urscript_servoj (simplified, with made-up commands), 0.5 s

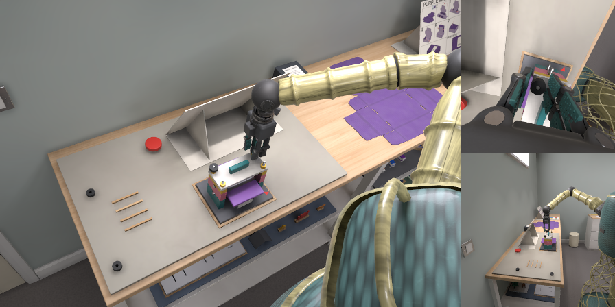R joints 138 62 31 121 -79 -68 147, 603 -377 177, 0 0 -100, -98 18 0, 33. Torso joints 726. Base. Camera 130 248 1097, 43 -46 -78, -65 -76 10
servoj([2.4062, 1.0839, 0.5447, 2.1194, -1.3847, -1.1838, 2.5584])
rq_move(179)
set_torso([0.726])
set_base([0.000, 0.000, 0.0000])

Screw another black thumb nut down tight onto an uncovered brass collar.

servoj([2.3716, 1.1114, 0.5986, 2.1207, -1.4023, -1.2162, 1.5587])
